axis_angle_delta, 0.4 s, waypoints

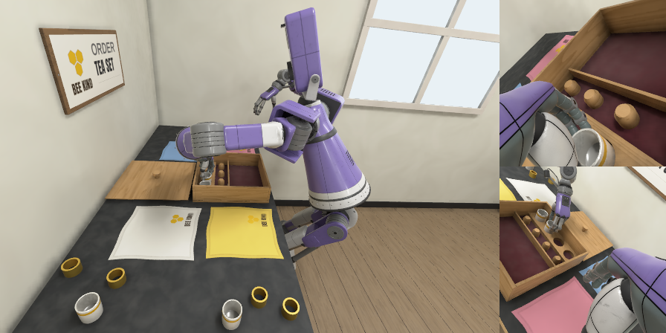R 365 -260 283, 0 0 -100, 53 85 0, 96, tips 15 -12 123, 21 106 124, 4 106 125, -13 107 122. L 444 188 61, 0 0 -100, -14 99 0, 43, tips 15 -15 124, 24 -72 125, 6 -73 125, -10 -43 56. Base. Camera -116 945 648, 36 -79 -49, -88 -46 10

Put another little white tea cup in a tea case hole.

right position: 0.0 0.0 0.0; thumb: 0.0 0.0 0.0; index: 0.0 0.0 0.0; middle: 0.0 0.0 0.0; ring: 0.0 0.0 0.0
left position: 0.0 0.0 -0.1; rotation: -0.43 0.90 0.02 0.5; gripper: 4.6; thumb: 0.0 0.3 0.0; index: 0.0 -0.2 0.0; middle: 0.0 -0.2 0.0; ring: 0.0 0.0 0.0
base: 0.0 0.0 0.0
